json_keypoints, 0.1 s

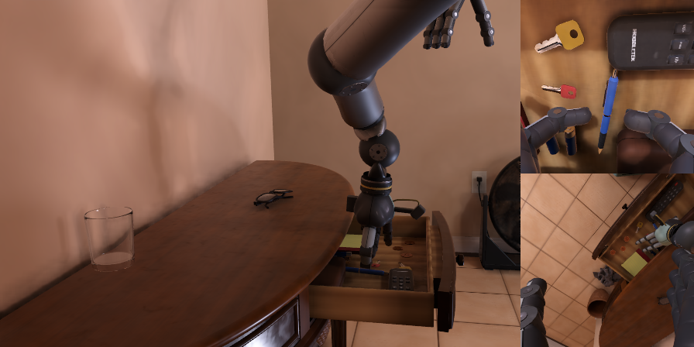R 544 -199 1075, 0 0 -100, 0 100 0, 126, tips 0 -75 145, 23 74 147, 0 74 147, -23 74 147. L 579 17 646, 10 3 -99, -64 77 -4, 30, tips 0 25 129, 23 -100 132, 0 -23 130, -23 -101 131. Camera -256 715 1043, 86 -47 -19, -49 -87 -5
{"right": {"points": [544.3, -198.9, 1194.8, 544.1, -272.0, 1074.9, 544.0, -125.9, 1074.8], "thumb": [0.0, -75.3, 145.1], "index": [23.0, 73.6, 146.7], "middle": [0.0, 73.6, 146.7], "ring": [-23.0, 73.6, 146.7]}, "left": {"points": [566.6, 14.1, 765.4, 562.8, 36.6, 645.0, 595.0, -1.7, 647.2], "thumb": [0.0, 25.2, 129.2], "index": [23.0, -100.0, 131.5], "middle": [0.0, -22.6, 130.5], "ring": [-23.0, -101.2, 130.5]}}

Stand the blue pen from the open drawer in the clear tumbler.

{"right": {"points": [544.2, -198.7, 1194.8, 544.1, -271.9, 1074.9, 544.0, -125.8, 1074.7]}, "left": {"points": [566.5, 14.0, 753.3, 564.6, 34.4, 633.0, 593.6, -0.1, 635.1], "thumb": [0.0, 23.2, 129.2], "index": [23.0, -102.7, 128.9], "middle": [0.0, -19.2, 130.5], "ring": [-23.0, -103.4, 129.1]}}
